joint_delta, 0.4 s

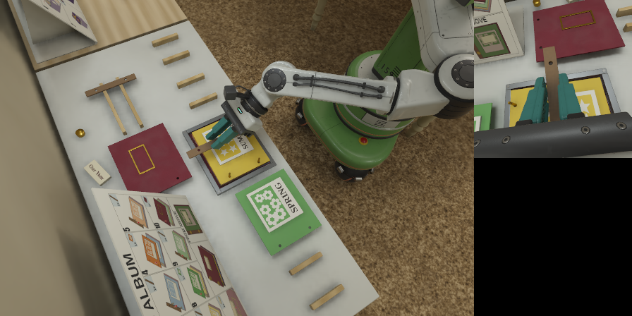R joints -66 83 103 111 -33 -51 113, 895 89 87, 77 0 -64, 0 -100 0, 19. Torso joints 394. Base. Camera 1069 420 773, -26 -34 -90, -87 50 6

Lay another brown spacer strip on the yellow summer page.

R365491513519462578608490 T501 B500500500
